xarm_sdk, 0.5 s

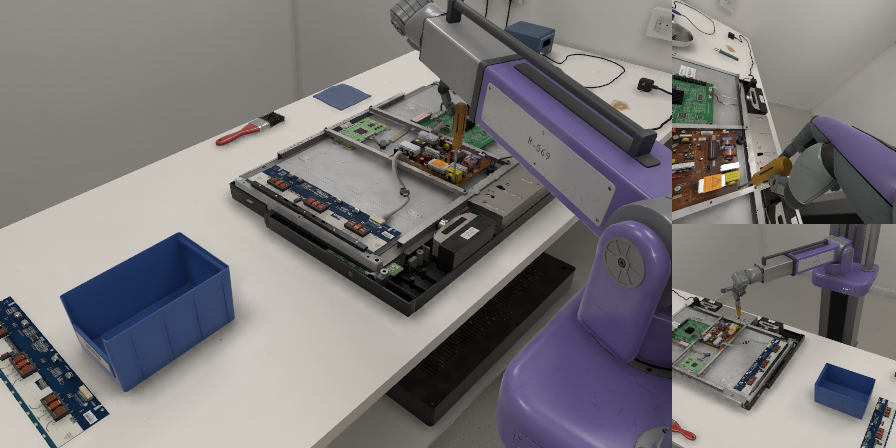R 571 -340 1048, 0 0 -100, -69 -73 0, 2, tips 15 30 122, 16 62 122, 7 32 70, -8 29 64, -17 30 57. Camera -45 626 1596, 57 -56 -59, -71 -70 -2
arm.set_servo_cartesian([570.9, -340.0, 1047.9, 180.0, -0.3, -43.3])
arm.set_gripper_position(21)
arm.move_thumb(15.5, 30.0, 121.6)
arm.move_index(15.7, 62.4, 122.2)
arm.move_middle(6.9, 32.3, 69.7)
arm.move_ring(-7.5, 29.1, 64.3)
arm.move_little(-16.9, 30.5, 57.0)

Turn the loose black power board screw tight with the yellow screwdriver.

arm.set_servo_cartesian([569.6, -339.4, 1047.9, 180.1, -0.3, 11.9])
arm.set_gripper_position(0)
arm.move_thumb(19.9, 62.2, 106.4)
arm.move_index(21.8, 31.7, 110.1)
arm.move_middle(6.8, 32.2, 70.2)
arm.move_ring(-7.8, 29.2, 63.1)
arm.move_little(-16.1, 30.6, 57.5)
